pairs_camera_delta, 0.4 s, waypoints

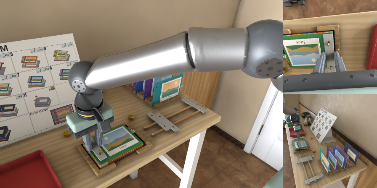R -135 141 659, -5 80 60, -79 34 -51, 21. Camera 536, 6 -84 -53

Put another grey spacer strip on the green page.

position x=-1 y=+14 z=+11 rotation rx=-4.8 ry=-0.4 rz=+0.2 grip=-4
